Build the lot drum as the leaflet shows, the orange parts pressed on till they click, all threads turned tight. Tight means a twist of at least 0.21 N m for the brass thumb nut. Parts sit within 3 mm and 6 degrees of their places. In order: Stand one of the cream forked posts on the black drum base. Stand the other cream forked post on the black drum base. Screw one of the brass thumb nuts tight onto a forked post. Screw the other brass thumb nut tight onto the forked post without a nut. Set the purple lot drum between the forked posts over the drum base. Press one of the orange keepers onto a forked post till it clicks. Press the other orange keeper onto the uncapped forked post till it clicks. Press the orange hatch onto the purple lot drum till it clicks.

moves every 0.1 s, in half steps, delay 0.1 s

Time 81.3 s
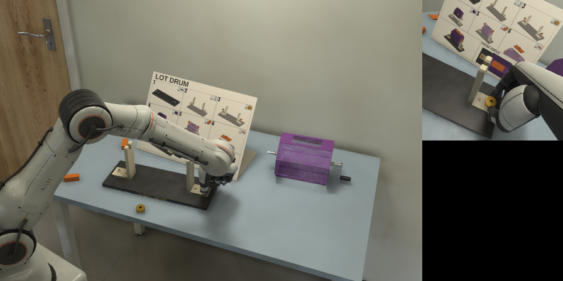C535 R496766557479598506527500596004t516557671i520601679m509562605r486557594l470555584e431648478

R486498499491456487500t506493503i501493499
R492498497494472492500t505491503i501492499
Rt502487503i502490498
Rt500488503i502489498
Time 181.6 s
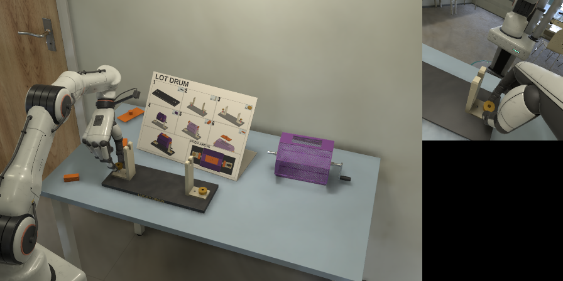C535 R420762583525596491465501406012t521543676i522587678m510564588r485561579l469559572e394669526

R502510499
R502510499
R501510497
hold
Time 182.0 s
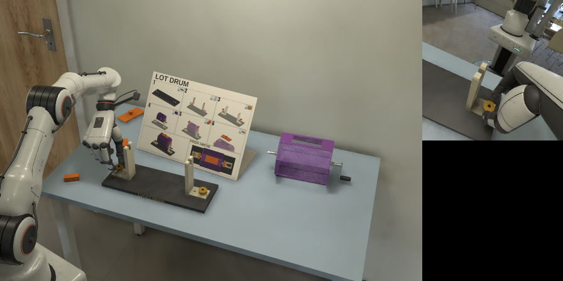C535 R420765584526596491465501406012t521543676i522588678m510564588r485561579l469559572e394670527

R501502497
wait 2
R501500497t501506499i501494499
R501498497t500501500i500499500
Rt500499500i500501500
Rt500499500i500501500
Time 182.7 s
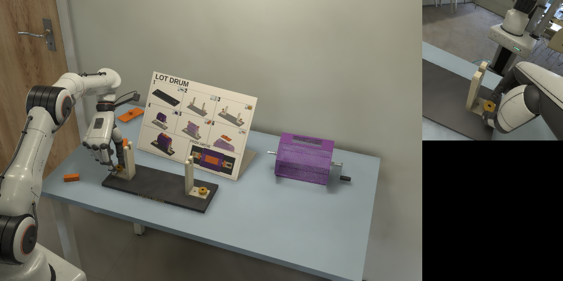C535 R420765584526596492465501406014t521542677i522589678m510564589r485561579l469559572e394670527

Rt500498500i500502500
R502498495500498500500t500497500i499502500
Rt500495500i499507500m500500503r500499502l500499502
Rm500495506r501495505l500499505
Rt500498500i500504500m499499508r500497508l500498504
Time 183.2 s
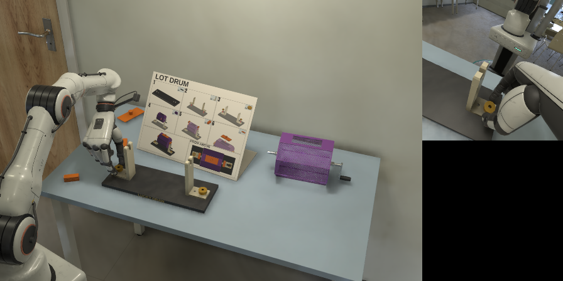C535 R420765583526596492466501406020t521538677i521594678m510564590r485560581l469559573e394670526

Rm499499511r500499505l501498507
Rr500500504l501499505
Rm500500507r500500503l500501504
Rr500500503l501500502
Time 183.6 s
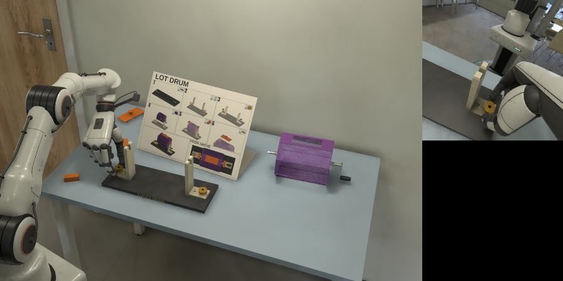C535 R420765583526596492466501406021t521536677i521597679m509562602r486557588l469556581e394670526

R501496497m500500503r500500503l501500502
Rr500500503
Rr500500503l500499502
Rr500500503l500499501
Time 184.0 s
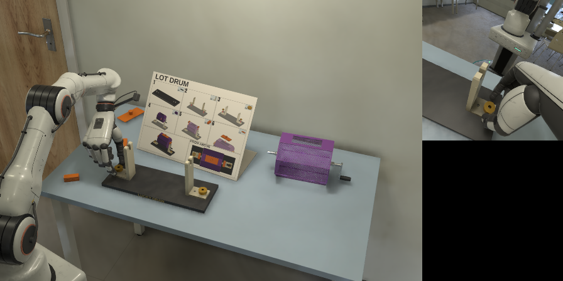C535 R420765583526596492466501406021t521536677i521597679m509561605r486557592l470557583e394670526

hold
R506500486l501500501
R518500466500502500500
R517498450
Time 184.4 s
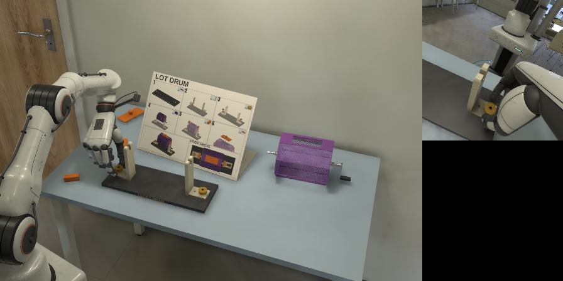C535 R421765581526596492466501406022t521536677i521597679m509561605r486557594l470556585e394669526

R501498445
R476496454t500504499
R452496464t498506499
R444498489
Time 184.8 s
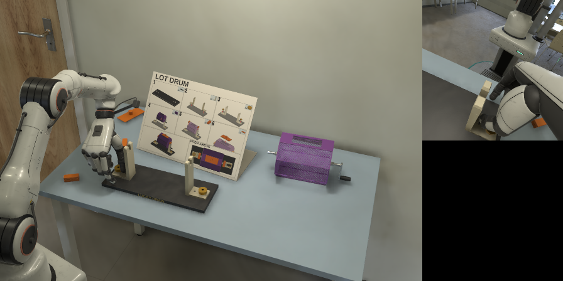C535 R420765572526596492465502406023t526535677i521597679m509561605r486557594l470556585e394660520

R457500525t494502500
R480500547t498500500
R500500552t499496501
R524500542t500492501
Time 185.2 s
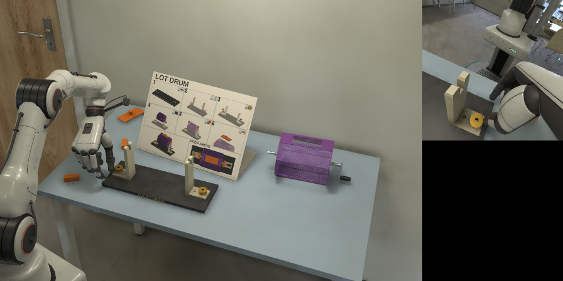C535 R413765577526596491465501406014t520543675i521597679m509561605r486557594l470556585e390662522

R544500524t501492502
R552500500t503493501
R545500474t505497501
R525498457
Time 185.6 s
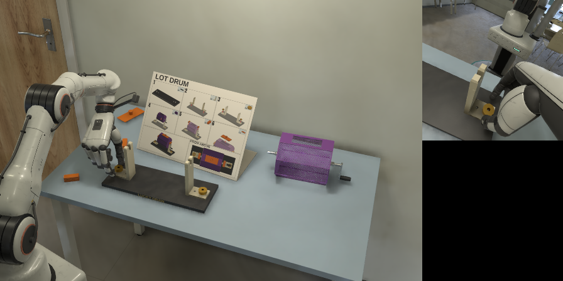C535 R421765581525596491465500406025t520533677i521597679m509561605r486557594l470556585e393668525

R499496451t502503500
R476496454t501504499
R454498463t499506499
R447498490t496507499
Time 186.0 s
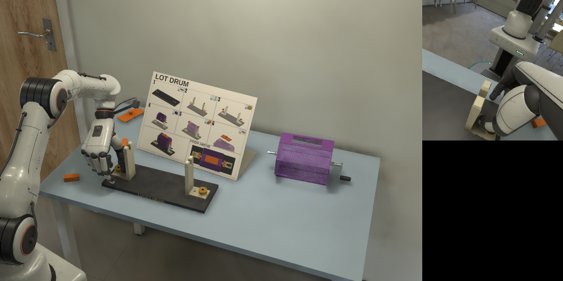C535 R420765572526596492465501406025t528532677i521597679m509561605r486557594l470556585e394660520

R455498526t493504499
R479500550t494501500
R503500553t496497500
R526500541t498493501
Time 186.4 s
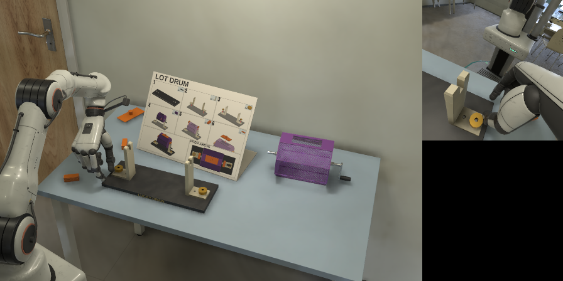C535 R413765577526596491465500406014t520543675i521597679m509561605r486557594l470556585e390662522

R544500524t500492501
R550500501t503493502
R546500476t505496501
R525498457t504500501
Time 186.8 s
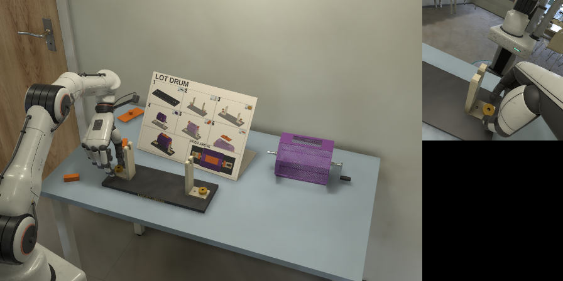C535 R421765581525596491465500406025t519533677i521597679m509561605r486557594l470556585e394668525

R501496450t503503500
R476496454t502504500
R454498463t500507499
R447498490t497508498
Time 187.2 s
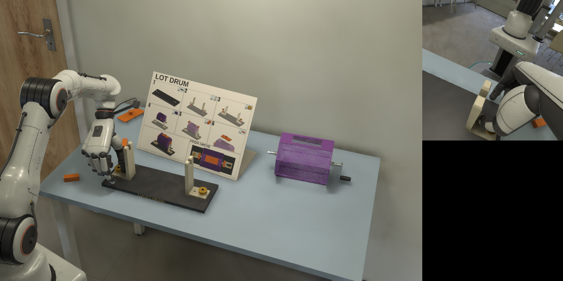C535 R420765571526596492465501406025t527532678i521597679m509561605r486557594l470556585e394660520

R455498526t493505499
R478498548t494501499
R501500554t497497501
R525500543t498492501
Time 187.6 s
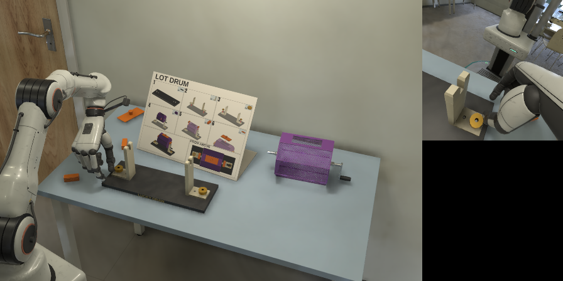C535 R413765577526596491465501406014t520544675i521597679m509561605r486557594l470556585e390662522

R544500524t500491502
R552500500t502491502
R546500476t505495501
R525498457t505500500
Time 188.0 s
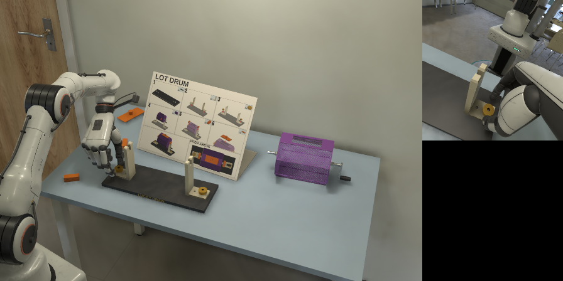C535 R421766581525596491465500406025t518533677i521597679m509561605r486557594l470556585e393668525

R499496451t504502500
R476498454t502504500
R454498463t500507499
R447498490t496508499
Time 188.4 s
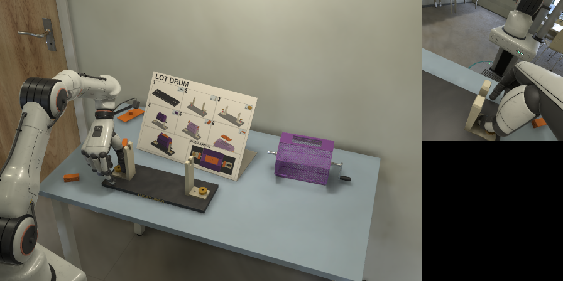C535 R420766571526596492465501406026t528532678i521597679m509561605r486557594l470556585e394661520

R455498526t493505499
R478500548t494502499
R503500553t495498500
R526500545t497493501
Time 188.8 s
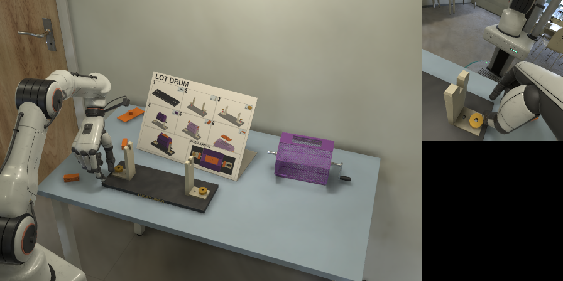C535 R413765577526596491465501406014t521544675i521597679m509561605r486557594l470556585e390662522

R545500530t500492501
R544498515t503494501
R525498505t504497501
Rt502500500
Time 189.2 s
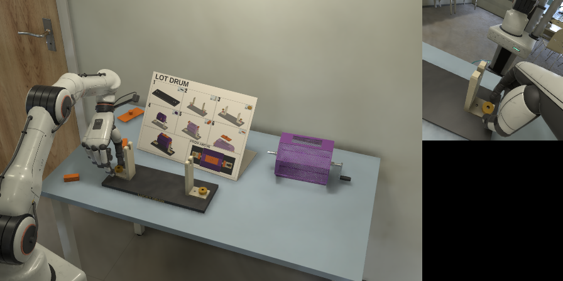C535 R420766583525596491465500406022t520536676i521597679m509561605r486557594l470556585e394670526

Rt501501500
R501498497
R509498486
R521498466
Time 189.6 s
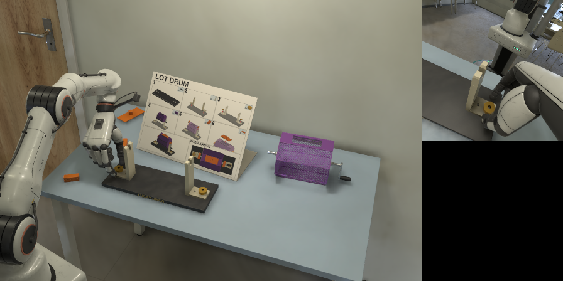C535 R420766583526596491465501406021t521536676i521597679m509561605r486557594l470556585e394670527

R518496452
R499496446
R475498452t500504500
R453498462t499506499
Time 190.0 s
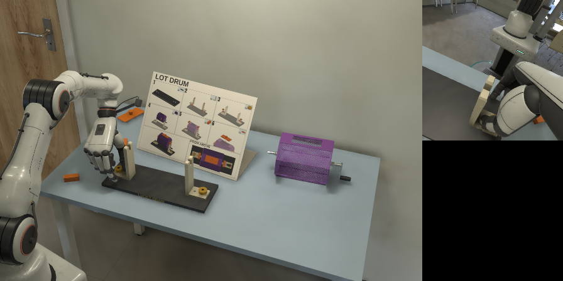C535 R423766574526596492465501406026t523532677i521597679m509561605r486557594l470556585e395663521

R446498488t496507499
R455498526t494503499
R480500547t498500500
R501500554t498496501
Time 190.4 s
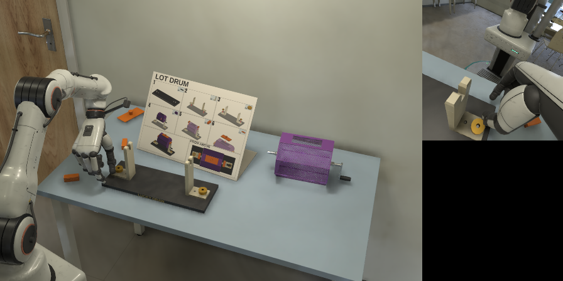C535 R413765574526596491465501406014t522544675i521597679m509561605r486557594l470556585e391660520

R525500543t499492502
R544500524t501491502
R549500499t503492501
R545500474t505496500
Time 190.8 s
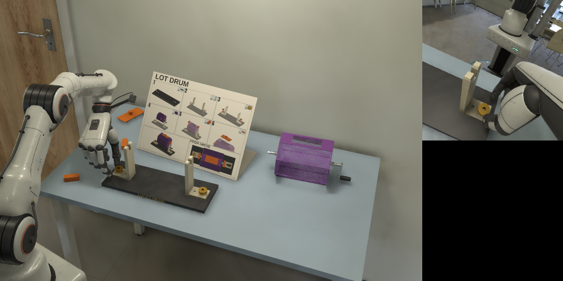C535 R418766582526596491465500406022t518535677i521597679m509561605r486557594l470556585e392668526

R525498457
R501496450t503502500
R477496456t501503500
R455498465t499506499
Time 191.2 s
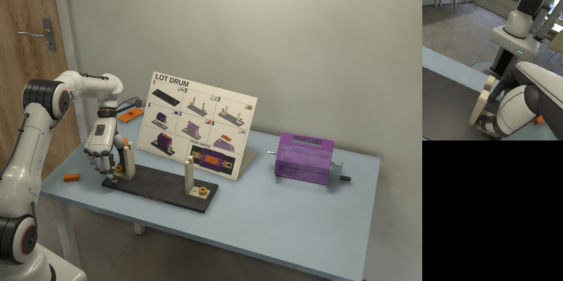C535 R422766573526596492465501406026t524532677i521597679m509561605r486557594l470556585e395663521

R448498491t497505499
R455498526t493504499
R478500548t493500500
R501502554t494496501
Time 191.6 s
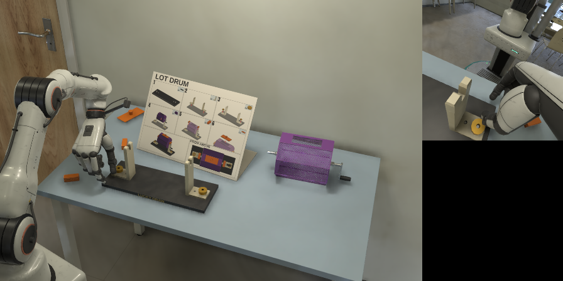C535 R413765574526596491465501406014t524544675i521597679m509561605r486557594l470556585e391660520

R525502543t495491502
R544502524t499491502
R549500499t502494501
R544498477t504497501
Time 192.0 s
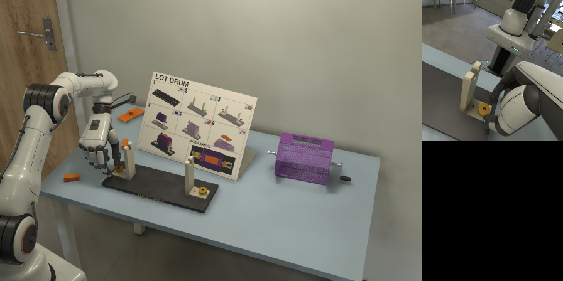C535 R419766582525596491465500406023t516535677i521597679m509561605r486557594l470556585e392668526

R523498458t504500500
R501498450
R478498453t503506499
R454498461t504516498
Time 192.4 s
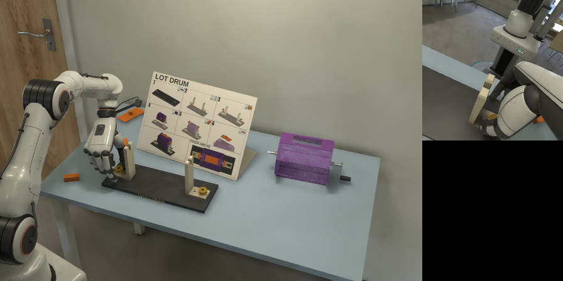C535 R422766574526596492466502406039t519518678i521597679m509561605r486557594l470556585e395663521

R446496483t503526498
R449496520t493528497
R469496548t489516497
R499500553t491505498
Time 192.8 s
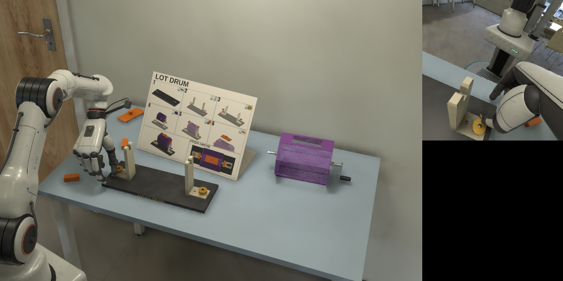C535 R413766574526596491464501407012t526546675i521597679m509561605r486557594l470556585e391660520

R523502544t493497500
R544502531t496492502
R545500517t500487503
R531502507t505485504
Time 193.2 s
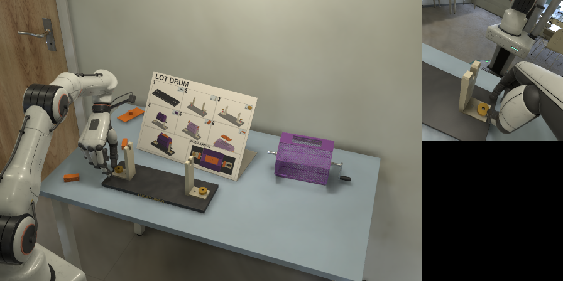C535 R418766583525596491465500406008t512550673i521597679m509561605r486557594l470556585e392669526

Rt510487504
Rt506493502
Rt503498500
Rt501501500
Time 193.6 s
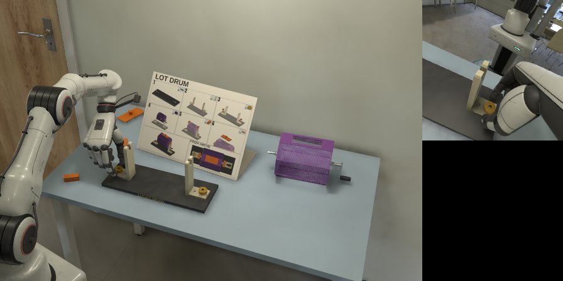C535 R421766583525596491465501406023t521534677i521597679m509561605r486557594l470556585e394670527

R502498495t500502499
R513496477
R521496457500498500500
R509496448
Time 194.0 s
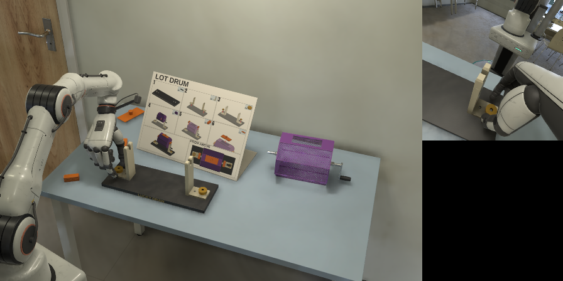C535 R422766580526596491466501406022t522536676i521597679m509561605r486557594l470556585e394669526

R486496448t499503500
R463496461
R448498473t495507500
R449500506498500501500
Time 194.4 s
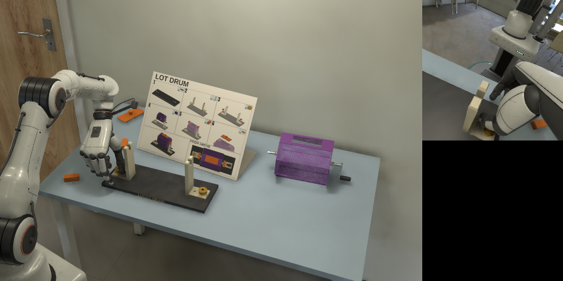C535 R419766571526596492466502406021t528536677i521597679m509561605r486557594l470556585e393660519

R464500539t493502500
R491500552t497498500
R513500550t498494500
R535500536t501495500
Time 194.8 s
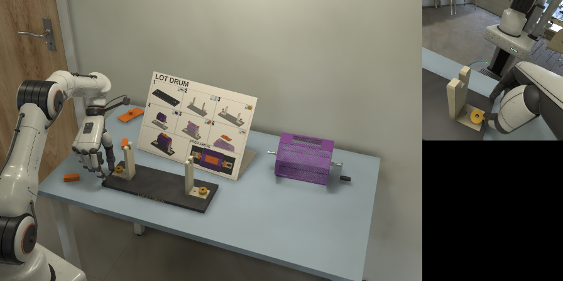C535 R413766579526596491466500406017t518541676i521597679m509561605r486557594l470556585e390664523

R548498522t502496500
R534498509t503498500
Rt502500500
hold
